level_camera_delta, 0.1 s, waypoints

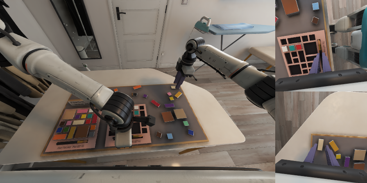R 268 448 442, 0 100 0, -1 0 -100, 36. L -46 455 114, 0 100 0, 8 0 -100, 10. Base. Head 0 50. Camera 1305, 0 76 64, 100 0 0

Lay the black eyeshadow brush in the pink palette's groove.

R499523502 L500510501500499500496 B500500500 E499498
